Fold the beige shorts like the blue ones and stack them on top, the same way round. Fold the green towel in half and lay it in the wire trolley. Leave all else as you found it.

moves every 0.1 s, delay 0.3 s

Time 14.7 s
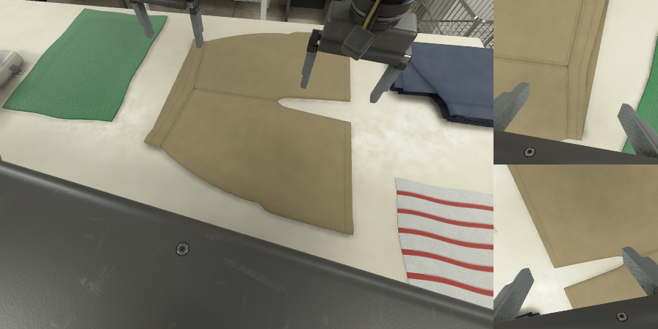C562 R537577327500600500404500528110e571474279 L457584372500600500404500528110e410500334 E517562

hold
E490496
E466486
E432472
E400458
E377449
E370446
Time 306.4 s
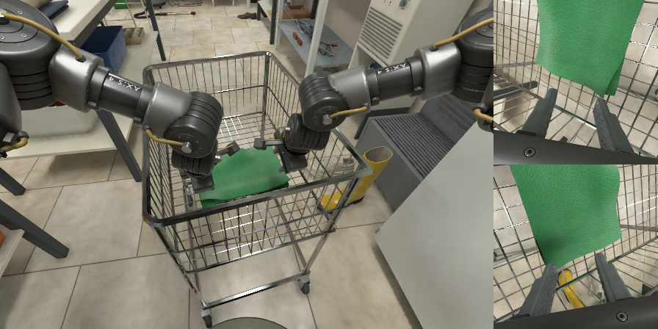C548 R521625368487588545475453585047e583533331 L466625352487588545525547415046e426529321 E495548

R499489504 L499488504e500488496
R499493502 Le501493498
L500498501
R500500500
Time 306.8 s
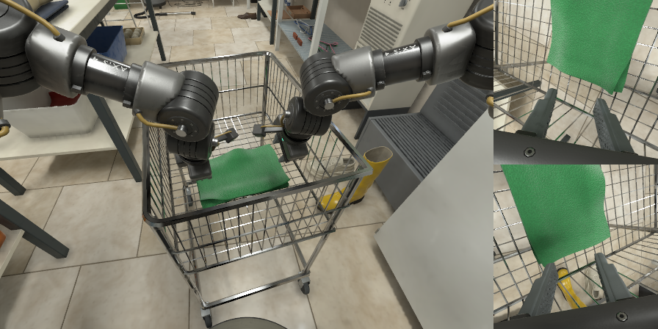C548 R520618370487588545475453585047e583528330 L465618354487588545525547415046e424524319 E495548

hold
hold
hold
R500496501500501500508 L500495501500500500509
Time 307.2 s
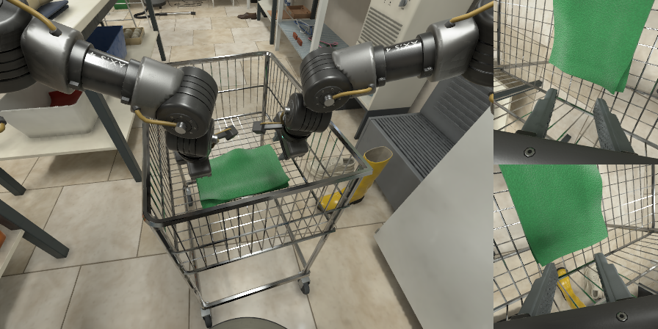C548 R520617370487588545475453585047e582527330 L465618355487588545525547415046e424523319 E495548

R499492503500501500524 L499491503500500500524
R498487505 L499486505
R498483507500500500520 L498483506500500500535
R498481507 L498481507
R498482507500500500517 L498482508500500500522
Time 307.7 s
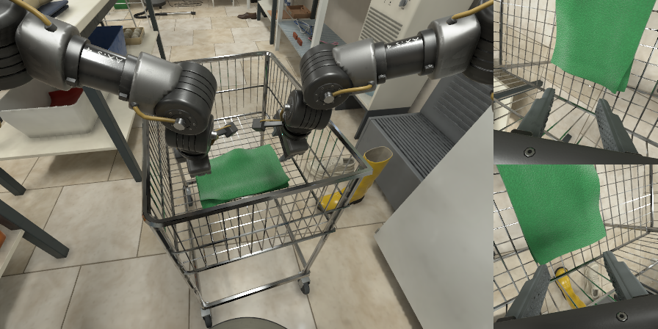C548 R520615371487588545475453585071e582526329 L465615355487588545525547415058e424522318 E495548

R498482507 L498483507
R498482507500501500510 L498482507500500500510
R498485505 L499485506
R499489504 L499488504
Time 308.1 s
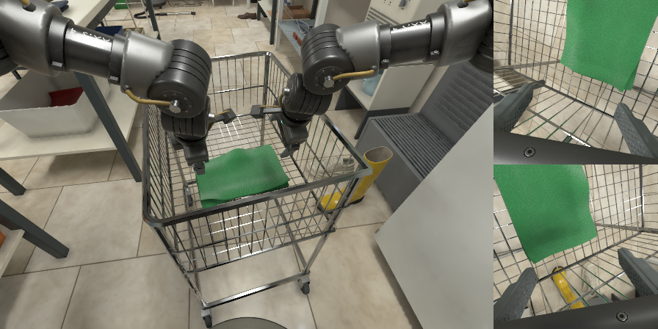C548 R519608374487588545475453585101e582523328 L464608358487588545525547415102e422518317 E495548

R500494503 L499494502
hold
hold
hold
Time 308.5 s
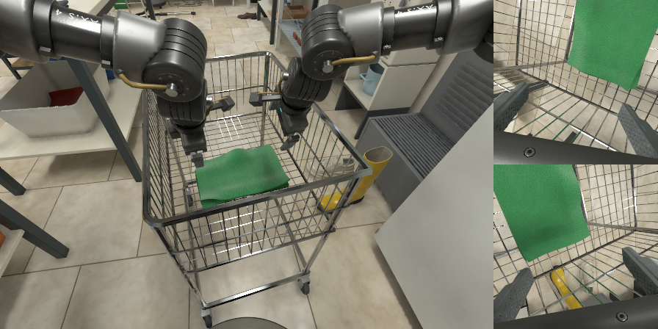C548 R518603376488588545476453585110e581519327 L464602361487588545525547415110e421514315 E495548

L500500500
hold
hold
L500501501
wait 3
L501499499
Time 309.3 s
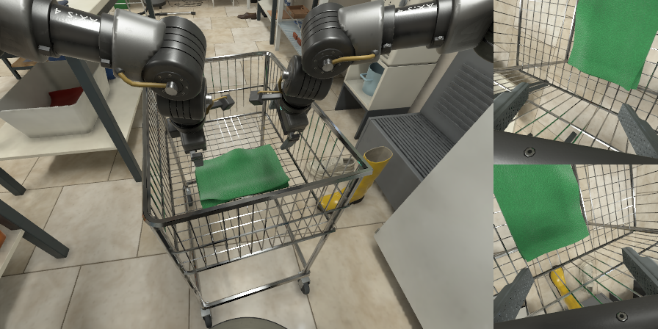C548 R518602376488588545476453585110e581519327 L464603361487588545525547415110e421514315 E495548

R500497500 L500497499
R500493500e501493499 L500493500e501492499
R500488500e501487500 L500488500e501487500
R499483499e501482500 L500483500e501482500
R500480499e501480500 L500480500e500480500
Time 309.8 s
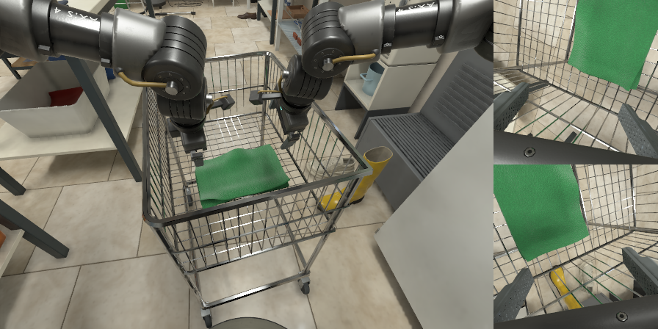C548 R518602376488588545476453585110e581519327 L464602361487588545525547415110e421514315 E495548

R500476500e501477499 L500476500e500477499
R500473500e501475498 L500473500e500475499
R500474500e501475499 L500473500e500476499
R500477499e501477499 L500476500e500477500
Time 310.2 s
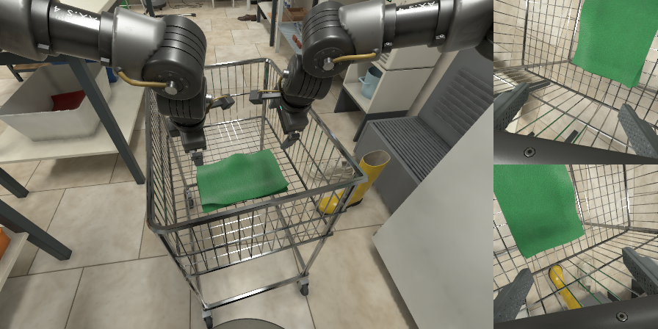C548 R518602376487588545476453585110e581518327 L464602361487588545525547415110e421513315 E495548

R500478500e501478500 L500479500e500478500
R500478500e501478500 L500479500e500478500
R499477500e501477500 L500477500e500478500
R499478500e501478500 L500478499e500479500
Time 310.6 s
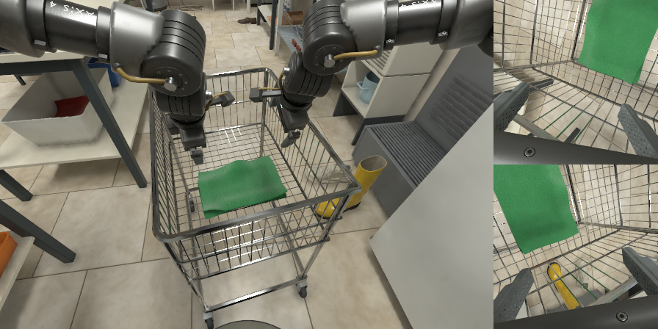C548 R518601376487588545476453585110e581519327 L464601361487588545525547415110e421514314 E495548

R500478500e501478500 L500478499e500479500
R500479500e501478500 L500479500e500478500
R500478500e501477500 L500478500e500477500
R500477500e501477500 L500477500e500477500
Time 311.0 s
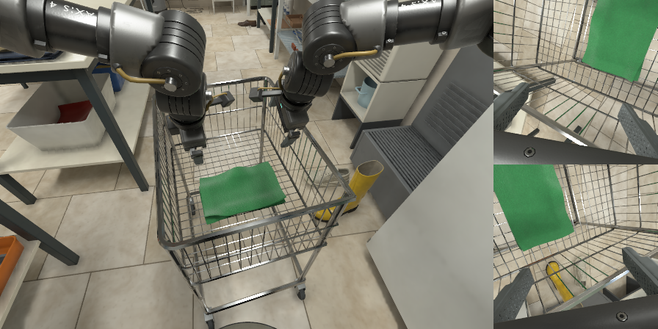C548 R518600376487588545476453585110e581518327 L464601361487588545525547415110e421513314 E495548

R500477500e501477500 L500477500e500477500
R500477500e501477500 L500477500e500478500
R500478500e501477500 L500477500e500478500
R500477500e501477500 L500477500e500478500
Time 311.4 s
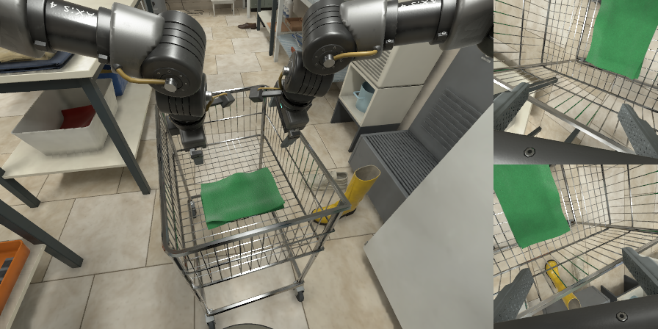C548 R518601376487588545476453585110e581518327 L464601361487588545525547415110e421513314 E495548

R500477499e501477500 L500478500e500477500
R500477499e501477500 L500477500e500477500
R500477500e501477500 L500477500e500477500
R500478500e501477500 L500478500e500477500
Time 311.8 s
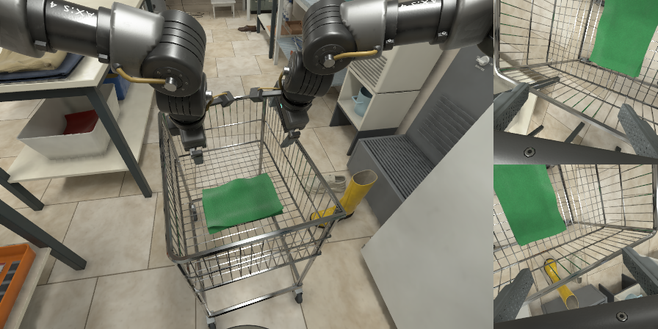C548 R518601376487588545476453585110e581519327 L464601361487588545525547415110e421514314 E495548

R499477500e501477500 L500477500e500477500
R499477500e501477500 L500477499e500477500
R500478500e501477500 L500478499e500478500
R500482500e501479500 L500482500e500480501
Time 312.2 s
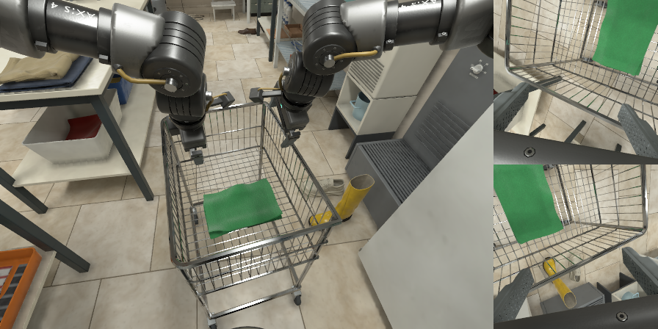C548 R518601376487588545476453585110e581518327 L464601361487588545525547415110e421513314 E495548

R500486500e501483501 L500486500e501484502
R500491500e501489501 L500491500e500489501
Re501495500 L500496500
hold
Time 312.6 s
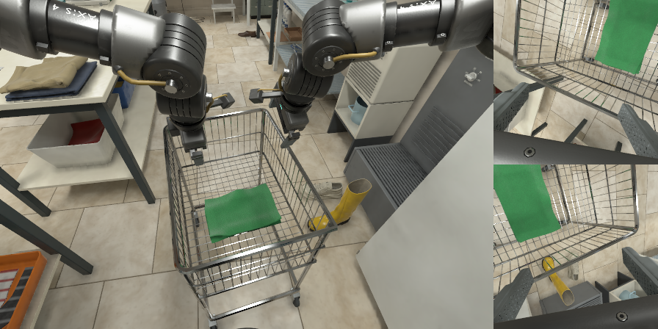C548 R518602377487588545476453585110e581519327 L464602361487588545525547415110e421514315 E495548

hold
hold
R498502501500499500494 L494495499
R496506503500499501481 L488492499
R493511506 L479487499
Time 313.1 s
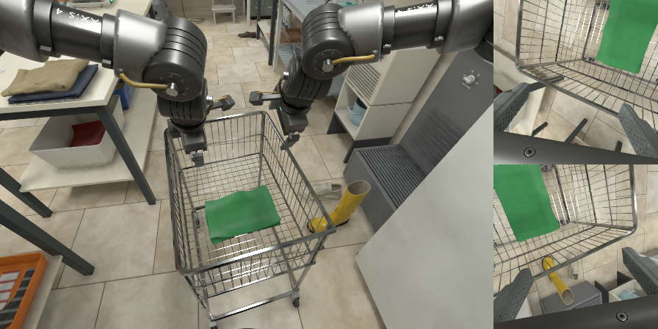C548 R518603376487588545476453585110e581519327 L464603361487588545525547415110e421514315 E495548

R491514509500500500466 L474485499
R489518511499499500500 L471482499
R488520511499499500477 L471483498
R488521512499500500500 L471482498
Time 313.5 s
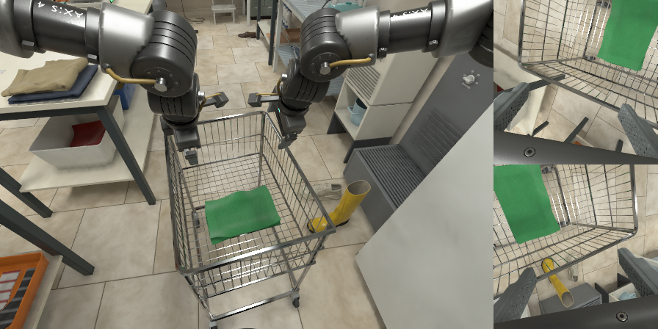C548 R516606378486588545476453585086e578522329 L458599361487588545525547415110e414511312 E495548

R488522512499500500479 L471483498e476486483
R488522512499500501500 L471482499e477485482
R488521512499500501479 L471482498e476489483
R488521513499500500500 L471482498e475492483
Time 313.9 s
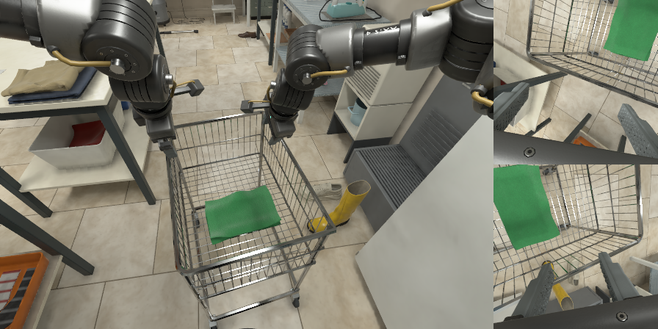C548 R512614383486589543475455586049e572529332 L446592360487588545525547415110e403507306 E495548

R487522512499500500482 L471483499
R487522512499500500500 L471483499
R488521512499500501493 L471483498
R488521512499499501500 L471482498
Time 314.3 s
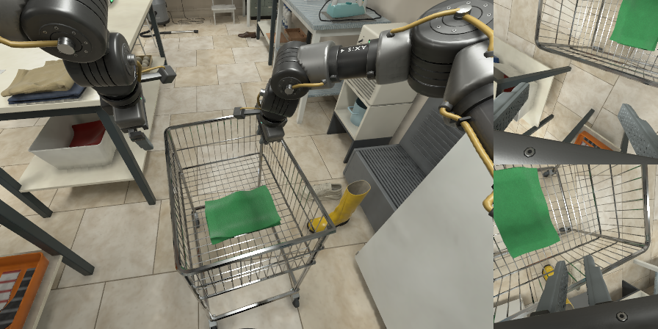C548 R506623388486590541475456586014e565536334 L434585359487588545525547415110e393503299 E495548

R489521512499500500500 L471482498
R489520511499500500500 L471483499
R490517509 L472484499
R493512508 L477487499
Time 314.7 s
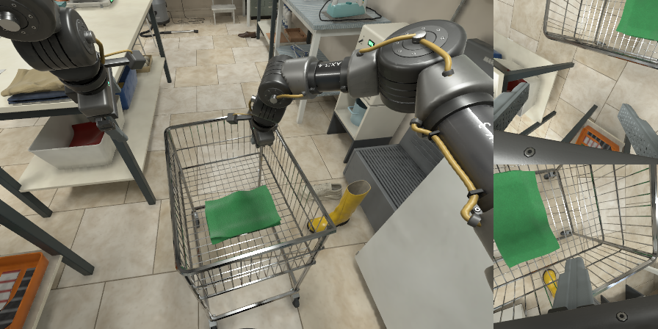C548 R502632393485591540475458587000e557544335 L422578359487588545525547415110e383501292 E495548

R495509505 L484489499
R498504503500500500500 L492494499
hold
hold
